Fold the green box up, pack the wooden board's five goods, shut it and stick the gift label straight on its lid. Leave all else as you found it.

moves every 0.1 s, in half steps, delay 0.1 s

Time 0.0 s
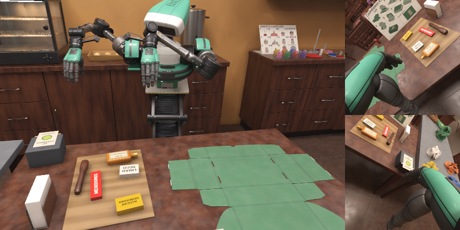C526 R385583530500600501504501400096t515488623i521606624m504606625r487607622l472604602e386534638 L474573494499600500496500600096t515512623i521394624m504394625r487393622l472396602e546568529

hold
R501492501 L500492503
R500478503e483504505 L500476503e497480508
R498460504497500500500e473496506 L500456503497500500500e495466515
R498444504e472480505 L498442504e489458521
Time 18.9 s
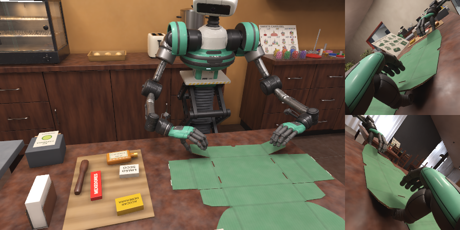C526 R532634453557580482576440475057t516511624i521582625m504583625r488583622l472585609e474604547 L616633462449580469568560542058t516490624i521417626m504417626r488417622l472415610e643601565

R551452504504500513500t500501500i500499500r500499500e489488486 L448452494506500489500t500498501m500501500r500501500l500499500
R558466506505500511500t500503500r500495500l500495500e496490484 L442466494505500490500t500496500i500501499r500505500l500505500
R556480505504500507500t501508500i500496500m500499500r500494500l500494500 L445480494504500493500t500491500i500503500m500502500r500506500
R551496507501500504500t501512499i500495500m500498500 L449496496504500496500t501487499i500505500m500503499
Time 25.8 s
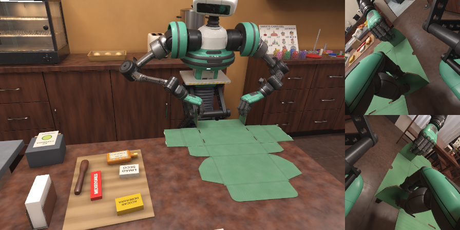C526 R535629523517598502598483513004t515536625i521554625m503555625r487555622l472553609e441585571 L598629530483599498598517512004t515466625i521449626m504446625r487447622l473448609e668588605

Rt500485500i500517500m500513500r500516499l500517500 Lt500516500i500479499m500484501r500483500l500482500
Rt500487500i500515500m500514500r500511499l501518500 Li500483500m500486501r501489499l500486500
Ri500509500r500509499l501511500 Lt500506501i500492501m500490501r500490499l501490500
Rl500507500 Lt500501500m500495500r500494500l500492500
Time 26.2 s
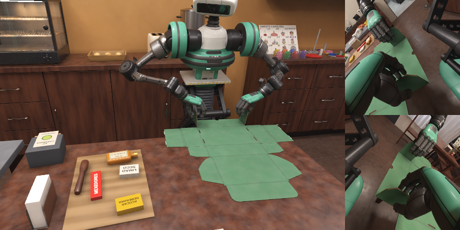C526 R535630523517598502598483513034t515522625i521572625m503570625r487571622l472571610e441585571 L598629530483599498598517512037t515481624i521427625m504430625r487430622l472430610e668588605

Rr500503500
hold
R501496483501502499500 L502496484500498503500
R503488451500504497500 L509490451500496503500
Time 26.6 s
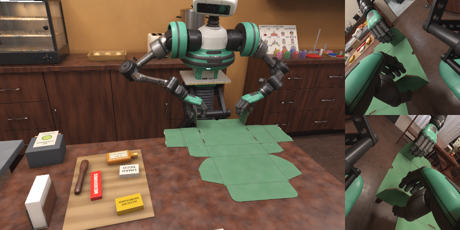C526 R535630523517598502598483513042t515518625i521575625m503575625r487576621l472578610e441585571 L598629530483599498598517512042t515481624i521425626m504425625r487424622l472422610e668587605

R502482421500506494500 L517484421500494506500
R497478407500510492500 L524478409498490507500
R487472410500518489500 L534474416495482510500
R470466421498526486500 L547468431494474514500
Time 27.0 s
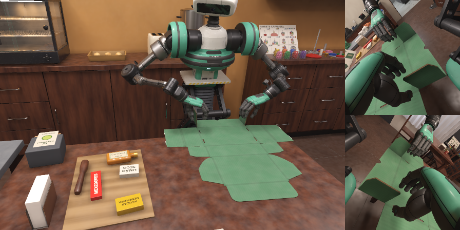C526 R535627509521598502597479508042t515518625i521575625m503575625r487576621l472578610e446589564 L601626517479598497596521516042t515481624i521425626m504425625r487424622l472422610e665592596

R458462432496532481500 L557464444494468517500
R454462436496534481500 L561462448492466518500
R454462436498534480500 L560462447492466518500
R454462434498534480500 L558464445492466518500
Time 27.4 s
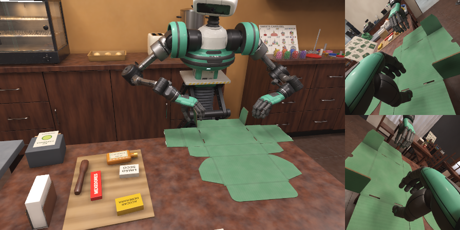C526 R528619494532595495594468489042t515518625i521575625m503575625r487576621l472578610e445589565 L612618503470595487588533534042t515481624i521425626m504425625r487424622l472422610e665592595

R462470445496528484500 L548470455494472514500
R481484471497516491500 L526484478496484507500
hold
L500500500
